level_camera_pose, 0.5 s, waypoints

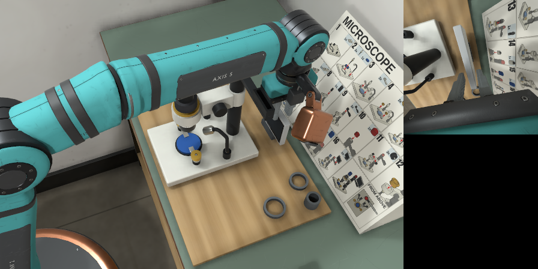R 182 739 582, 0 100 0, 93 1 36, 26. Camera 864, -1 82 57, 100 1 0
R546685395500600500593501536026

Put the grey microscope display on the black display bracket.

R546691396500600500593500536026
